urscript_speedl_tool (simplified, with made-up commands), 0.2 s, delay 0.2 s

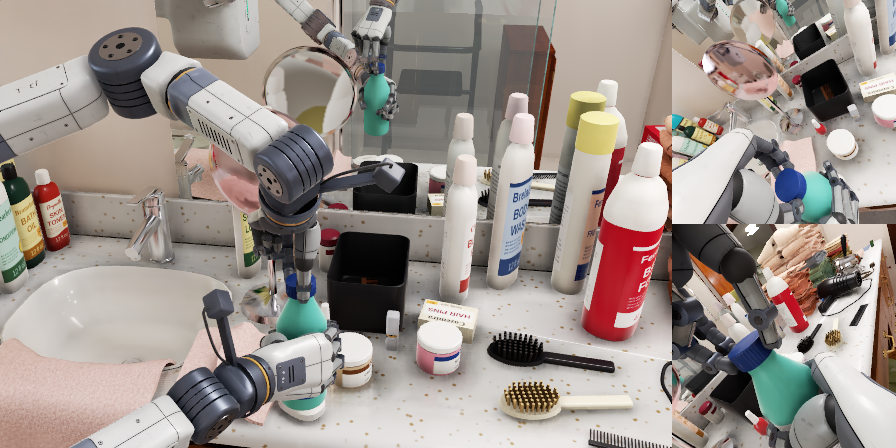R -48 560 711, -6 37 93, 100 0 6, 33, tips 15 25 122, 21 84 127, 5 63 125, -13 76 121, -27 81 108. L -47 464 687, 0 100 -6, 18 -5 -98, 30, tips 17 -23 124, 24 -69 126, 6 -67 125, -10 -42 56, -22 -41 51. Camera 716, 0 49 87, 100 0 0

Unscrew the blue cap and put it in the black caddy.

right: speedl(in_tool([0.000, 0.000, 0.000, 0.00, 0.00, 0.00]), a=5)
right: rq_move(206)
right: set_thumb([0.000, 0.000, 0.000])
right: set_index([0.000, 0.000, 0.000])
right: set_middle([0.000, 0.000, 0.000])
right: set_ring([0.000, 0.000, 0.000])
right: set_little([0.000, 0.000, 0.000])
left: speedl(in_tool([0.000, 0.001, -0.029, 0.00, 0.00, 0.00]), a=5)
left: rq_move(214)
left: set_thumb([0.000, 0.000, 0.000])
left: set_index([0.000, 0.000, 0.000])
left: set_middle([0.000, 0.000, 0.000])
left: set_ring([0.000, 0.000, 0.000])
left: set_little([0.000, 0.000, 0.000])
